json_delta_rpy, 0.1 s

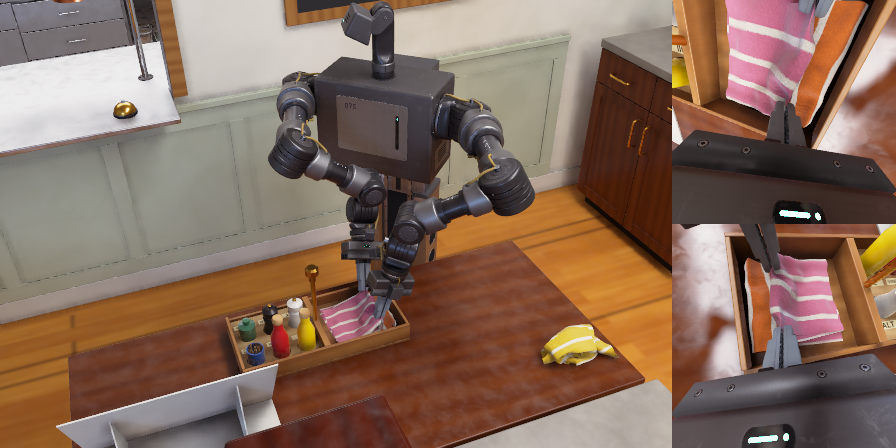R 427 105 63, 61 29 -74, 68 -67 30, 2. L 506 186 63, 21 -21 -95, -69 66 -30, 3. Base. Camera 1712 731 1272, -72 -39 -57, -45 89 -4

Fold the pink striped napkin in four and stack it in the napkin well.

{"right": {"position": {"x": -2.3, "y": 1.8, "z": -2.9}, "rotation": {"roll": 0.5, "pitch": 1.2, "yaw": 0.0}, "grip": 0.03}, "left": {"position": {"x": -2.1, "y": 1.7, "z": -3.6}, "rotation": {"roll": 0.7, "pitch": 1.0, "yaw": 0.0}, "grip": 0.03}}
